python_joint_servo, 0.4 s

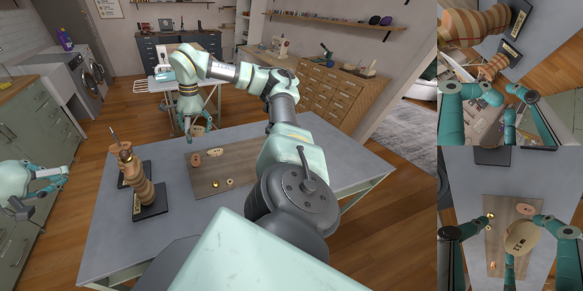R joints 100 76 -86 107 -125 128 -127, 398 -434 232, -3 6 -100, 41 -91 -7, 87, tips 0 -50 147, 46 25 147, -46 26 147. L joints 70 13 -51 94 -142 101 149, 562 -74 243, 24 -59 -77, -29 71 -64, 9, tips 0 0 147, 17 -9 108, -16 -10 108. Torso joints 419. Base. Head -59 42. Camera 69 -74 601, 38 -63 -67, -85 -52 0
right.servo_j([1.746, 1.330, -1.496, 1.872, -2.183, 2.226, -2.214])
right.gripper.move(0.087)
right.move_thumb(0.000, -0.050, 0.147)
right.move_index(0.046, 0.025, 0.147)
right.move_middle(-0.046, 0.026, 0.147)
left.servo_j([1.227, 0.232, -0.889, 1.649, -2.471, 1.762, 2.599])
left.gripper.move(0.009)
left.move_thumb(0.000, 0.000, 0.147)
left.move_index(0.017, -0.009, 0.108)
left.move_middle(-0.016, -0.010, 0.108)
torso.move(0.419)
base.move(0.000, 0.000, 0.000)
head.move(-1.026, 0.735)

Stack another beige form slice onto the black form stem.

right.servo_j([1.826, 1.024, -1.535, 1.643, -2.180, 2.279, -2.420])
right.gripper.move(0.072)
right.move_index(0.024, 0.021, 0.144)
right.move_middle(-0.024, 0.022, 0.144)
left.servo_j([1.227, 0.232, -0.889, 1.651, -2.472, 1.763, 2.600])
left.gripper.move(0.010)
left.move_index(0.017, -0.010, 0.108)
left.move_middle(-0.016, -0.009, 0.108)
